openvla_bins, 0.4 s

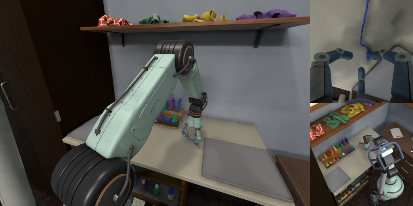R 220 205 818, -1 92 39, 94 14 -31, 45, tips 0 -30 133, 27 15 133, -26 15 133. Base. Camera 551, 0 -92 -40

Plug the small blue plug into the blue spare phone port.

132 131 131 128 104 117 53 128 134 127 121 123 128 136 124 128 128 128 128
